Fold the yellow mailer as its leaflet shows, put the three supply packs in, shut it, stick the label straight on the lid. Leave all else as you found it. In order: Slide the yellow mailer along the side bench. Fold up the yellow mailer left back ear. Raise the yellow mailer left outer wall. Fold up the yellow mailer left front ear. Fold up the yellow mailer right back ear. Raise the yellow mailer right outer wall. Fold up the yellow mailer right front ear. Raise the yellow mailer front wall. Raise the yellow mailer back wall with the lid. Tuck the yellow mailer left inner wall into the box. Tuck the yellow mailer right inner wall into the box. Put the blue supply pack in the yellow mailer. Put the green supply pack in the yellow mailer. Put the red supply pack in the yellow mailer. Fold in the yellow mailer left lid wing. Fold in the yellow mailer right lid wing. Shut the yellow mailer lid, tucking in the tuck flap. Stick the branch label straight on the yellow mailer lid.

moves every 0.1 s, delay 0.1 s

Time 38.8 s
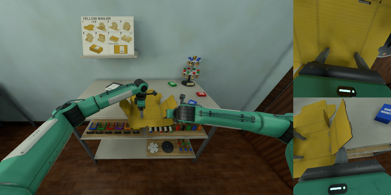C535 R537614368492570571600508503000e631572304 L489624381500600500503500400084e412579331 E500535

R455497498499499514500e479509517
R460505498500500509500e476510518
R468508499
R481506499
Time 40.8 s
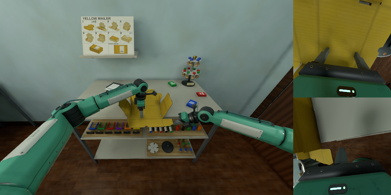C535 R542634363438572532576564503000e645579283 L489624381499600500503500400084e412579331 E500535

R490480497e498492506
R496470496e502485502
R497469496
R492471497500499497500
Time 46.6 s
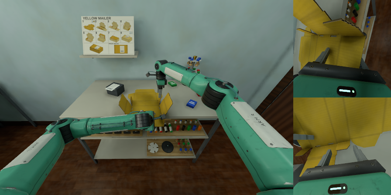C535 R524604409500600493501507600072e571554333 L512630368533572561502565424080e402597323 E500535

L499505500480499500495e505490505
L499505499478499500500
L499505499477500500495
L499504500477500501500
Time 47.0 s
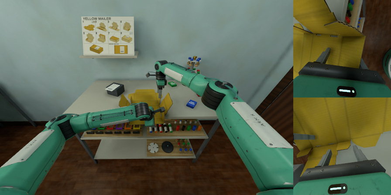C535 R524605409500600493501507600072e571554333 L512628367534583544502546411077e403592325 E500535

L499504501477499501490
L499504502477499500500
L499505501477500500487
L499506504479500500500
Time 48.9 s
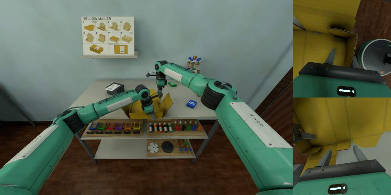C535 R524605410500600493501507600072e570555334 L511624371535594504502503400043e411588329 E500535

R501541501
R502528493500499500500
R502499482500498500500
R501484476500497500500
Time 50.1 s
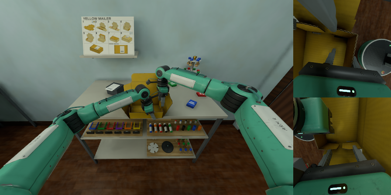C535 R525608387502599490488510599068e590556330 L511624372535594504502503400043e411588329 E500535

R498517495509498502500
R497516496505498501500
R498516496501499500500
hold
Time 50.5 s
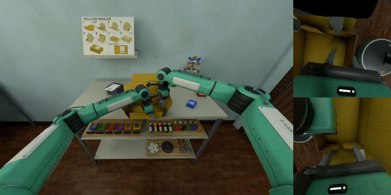C535 R524609387500600500485500599067e596557328 L511624372535594504502503400042e411588329 E500535

hold
R500517498 L494488498496500502508
R500517500500500500497 L488464496496499505500e497475505
L482446497498499506500
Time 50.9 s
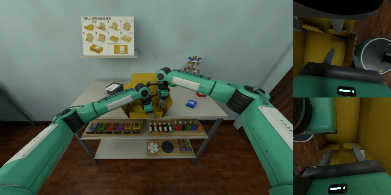C535 R524608386500600499485501599064e595557328 L509620371532595502502501400050e411587329 E500535

L476446498499498508500
R501516499 L465457503501489509500
L456467507503479508505
L450474509505473508500
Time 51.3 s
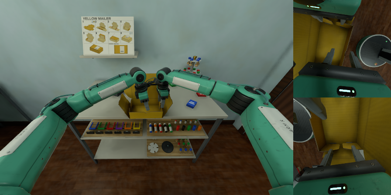C535 R524609386500600500485500599062e596557328 L497600371521598506514503401055e407573330 E500535

L450476510505471508503e475476492
L451476511505471508500
L453478511506471506500
L458487511507473498500
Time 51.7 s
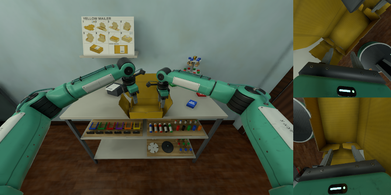C535 R524609386500600500485500599062e596557328 L475589376504598520553514417058e395563327 E500535

L463496511509474490500
L465501512510475486500
L466501512511475486500
L466500512511475486500
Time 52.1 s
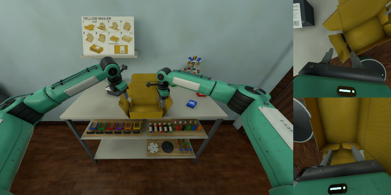C535 R524609386500600500485500599062e596557328 L459587381508593535583513446058e381565319 E500535

L467502512510476485500
L475511514509477483500e475515477
L483521517508477482500e481520480
L489528519508478481500
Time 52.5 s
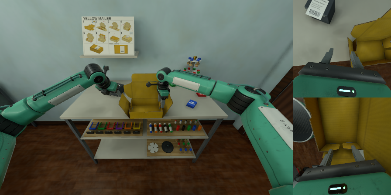C535 R524609387500600501485500599062e596557328 L447590386513584552598497480058e369571309 E500535

L495529518507480481500
L512518511504488489500
L528503505
L537495502501500503500
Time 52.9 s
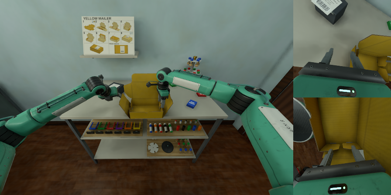C535 R525609386500600500485500599062e597557328 L448599392517577562597477503058e366581305 E500535

L537494501500500504500
L532498501500500501500
L527501501500500498500
L523504501500500495500e512503508
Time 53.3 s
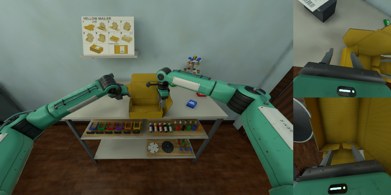C535 R524609386500600501485499599062e596557328 L462597393515577562598479503058e376581314 E500535

L523506501500501494500
L521510500500501494500
L519515500500500493500
L516518500500500494500
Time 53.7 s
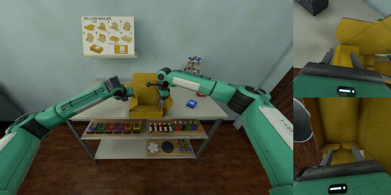C535 R524609386500600501485499599062e596557328 L470601393521575562596471503058e381584316 E500535

L513520500500501495500
L510520501500501497500
L507521501500500499494
L503519501500500506500
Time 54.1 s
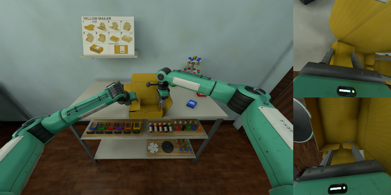C535 R524609386500600501485499599062e596557328 L475609393526574562594465503059e383590315 E500535

L502519500499501512488
L501519500499501516500
L501519500498500516490
L499518500498500516487e513493510
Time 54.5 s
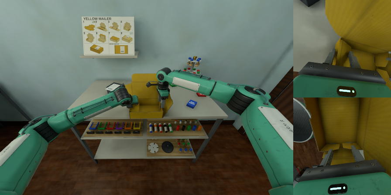C535 R524609387500600501485499599062e596557328 L474615393511577563599483503039e386590318 E500535

L499517500499501515490
L498512500499501509483
L498505500499501502471
L497503500
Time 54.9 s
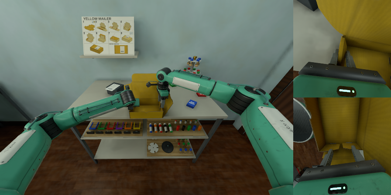C535 R524609387500600501485499599062e596557328 L472619393499578563600499503023e390587321 E500535

L496502500498500501500
L497502500
hold
hold
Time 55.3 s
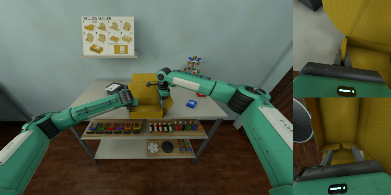C535 R524609387500600501485499599062e596557328 L471618393499578562600500502009e389587320 E500535

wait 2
L501509500
L501516500
L501523500
L501529500
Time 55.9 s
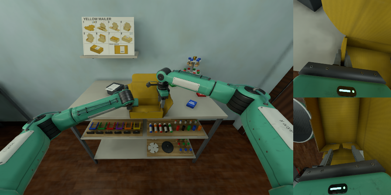C535 R524609387500600501485499599062e596557328 L471619394499578562600500502010e389587321 E500535

L500528500
hold
hold
hold
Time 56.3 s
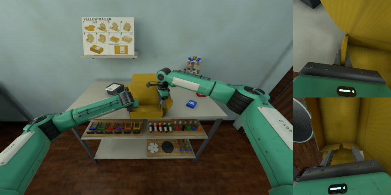C535 R524609387500600501485499599062e596557329 L471621394499579562600500502009e389589320 E500535

hold
hold
hold
L500517500
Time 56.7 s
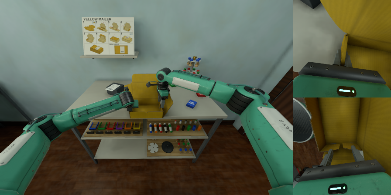C535 R524609387500600500485500599061e596557329 L471621394499579562600500502009e389589320 E500535

R501512499499501500500 L500513500
R503494496500503500500e503493499 L499510500
R504474494501507500500e507483496 L499507500
R502465491505517502500
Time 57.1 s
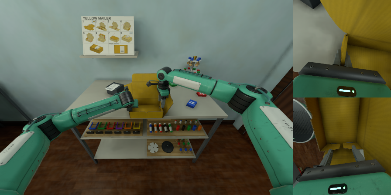C535 R525606385500600500488500599064e596556327 L470621393499579562600500502009e388588319 E500535

R501468490507526503496
R500475490508530503500
R500476491508530503500
R499477491508530504500e508485494
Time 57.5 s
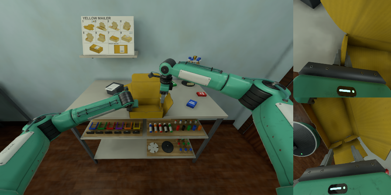C535 R525593381498599511526489596060e602549324 L470621393499579562600500502009e388588319 E500535

R502478492508530505500
R515487500508528508500
R528496509509526512500
R536501514510526515500
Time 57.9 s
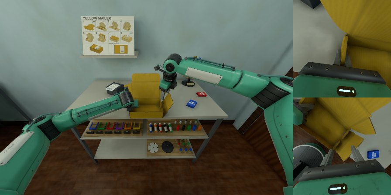C535 R529586380496597525565483574060e608545320 L471621393499579562600500502009e389588319 E500535

R536501514510526515500
R535500513510525515500e533512477
R533502514510525515500e530512477
R526510516509525517500e524517481
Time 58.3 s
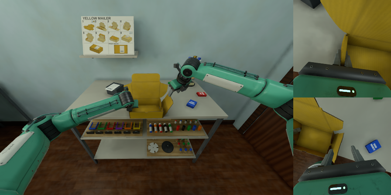C535 R544586386488590543590492542060e624550310 L470621393499579562600500502009e388588319 E500535

R517521517508523519500
R511529519507522520500
R505530518506520519500
R488518511503513512500
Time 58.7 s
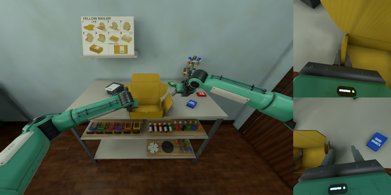C535 R552596394481579558598517509060e632559303 L470621393499579562600500502009e388588319 E500535

R472502502501505503500
R463494499501500497500e477494522
R464494498501500496500e475492522
R469497499500500499500e479497518
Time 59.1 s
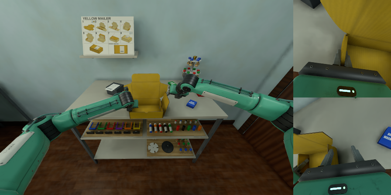C535 R540597395482577561598521502060e627562308 L470621393499579562600500502009e388588319 E500535

R473500499499500502500e484502513
R477503499500500505500e488504509
R478507499500500506500e492508506
R479511499500499507500 L499507500
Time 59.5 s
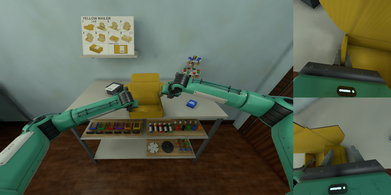C535 R529598395480576561597525501059e620561314 L470621393499579561600500502009e388588319 E500535

R481514499500499507500
R485517499500500506500
R487520499500500505500
R490521499
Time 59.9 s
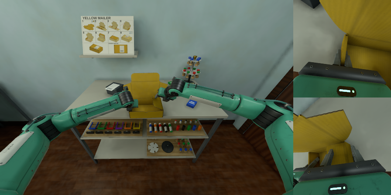C535 R522604395473574561594534501060e618566315 L470621393499579561600500502009e388588319 E500535

R493520499500499500493
R497519499500499494500
R500517500500500488486
R502515500500500484500e483493511
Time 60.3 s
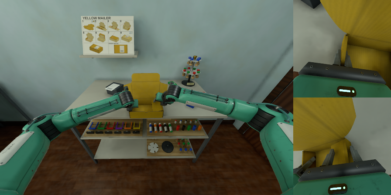C535 R520612395476575561596529502046e616571317 L470621393498579561600500503009e388588319 E500535

R502516499500500483490e483491511
R504516500500500484488
R504516500499500485490
R505508501499500490483
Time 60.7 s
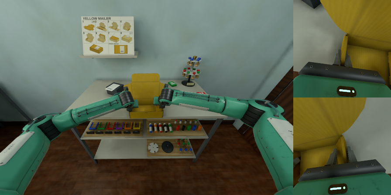C535 R522618395495578562600505502028e609568321 L470621393498579561600500503009e388588319 E500535

R505503500499500496473
R507501500
R508501500
hold
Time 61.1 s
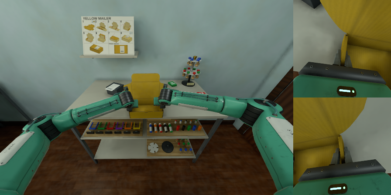C535 R524618395498579562600501502009e608567322 L470621393498579561600500503009e388588319 E500535

hold
hold
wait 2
R502509500
R502516500
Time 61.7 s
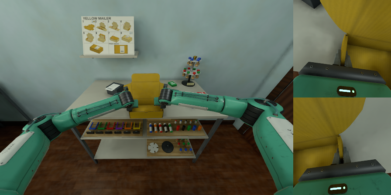C535 R525618395499579562600500502009e609567321 L470621393498579561600500503009e388588319 E500535

R502523500
R502529500
R503527500
hold
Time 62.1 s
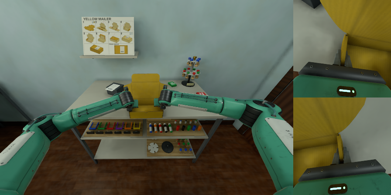C535 R524621395499579561600500503010e609569322 L470621393498579561600500503009e389589320 E500535

hold
R502515501 L500505500
R502511500 L499503502
R501507500e500500500 L499503510
